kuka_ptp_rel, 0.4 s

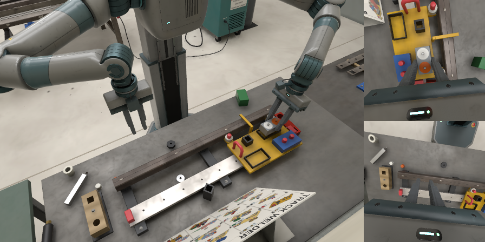R joints 69 71 -70 134 -95 94 -116, 426 -356 258, 0 0 -100, 5 100 0, 28. L joints 73 40 -94 100 83 -65 147, 582 148 108, -2 -26 -96, -100 5 1, 44. Torso joints 830. Base. Camera 926 -448 835, -58 30 -76, 51 86 -5

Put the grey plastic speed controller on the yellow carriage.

L: PTP_REL {A1 -0.07, A2 -0.08, A3 -0.04, A4 0.30, A5 -0.61, A6 0.08, A7 0.95}
L: GRIP(33.4)
